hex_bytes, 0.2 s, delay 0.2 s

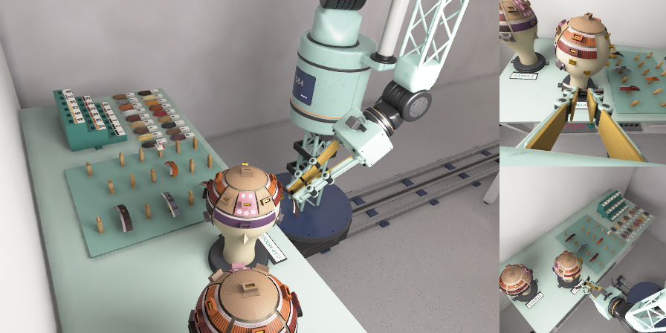R 177 605 745, -69 67 -27, -38 -2 92, 22. Camera 788, 5 59 81, 100 -8 0

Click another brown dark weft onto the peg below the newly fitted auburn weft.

88674C7D574E9A6871FFF
